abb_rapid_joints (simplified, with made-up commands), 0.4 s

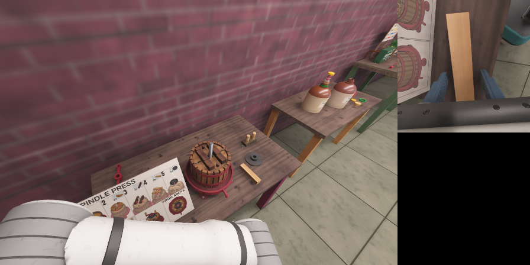R joints -87 51 113 -13 23 153, 103 446 23, 8 -11 -99, -81 -59 0, 55. Torso joints 537. Base. Camera 5 138 833, 72 -11 -69, -15 -99 0
MoveAbsJ [-87.1,51.0,113.2,-13.3,22.6,153.4], v10, fine, tool0;
g_MoveTo 55.1;
Set_torso [536.7];
Set_base [0.0,0.0,0.0];

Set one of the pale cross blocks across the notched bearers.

g_MoveTo 15.1;
